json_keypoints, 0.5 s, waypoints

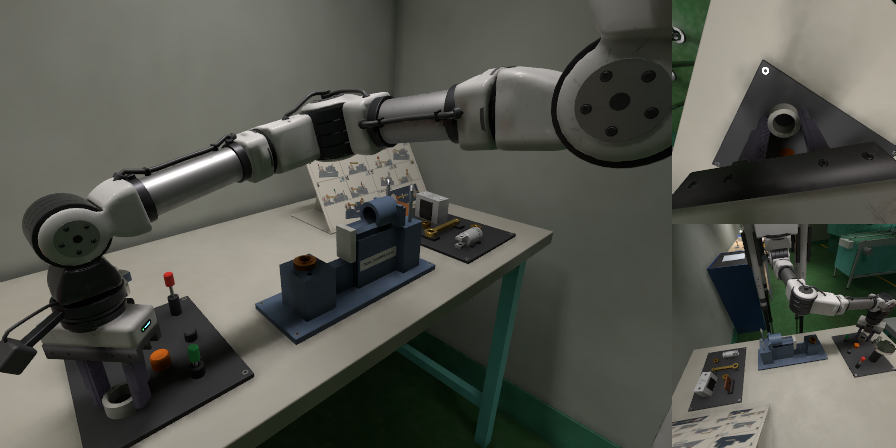R 561 423 18, 0 0 -100, 65 76 0, 41. Base. Camera 123 402 382, 75 -54 -38, -59 -81 -2
{"arm": {"points": [561.3, 423.2, 138.4, 541.4, 399.8, 18.5, 581.2, 445.9, 18.4]}, "base": [0.0, 0.0, 0.000]}

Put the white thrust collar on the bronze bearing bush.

{"arm": {"points": [565.7, 396.2, 190.6, 549.6, 377.3, 70.7, 581.8, 414.6, 70.6]}}
